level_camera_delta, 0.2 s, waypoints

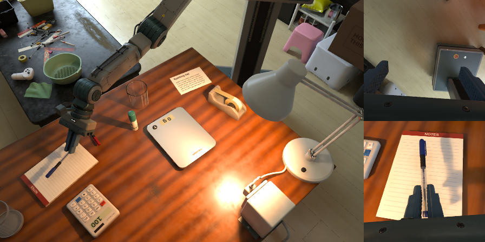R -377 832 465, -35 69 -64, -88 0 48, 8. L 715 562 678, 0 100 0, -99 0 12, 110. Camera 1641, 0 82 57, 100 0 0

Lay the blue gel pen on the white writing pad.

R496512490499512500492 L500500500500500500500
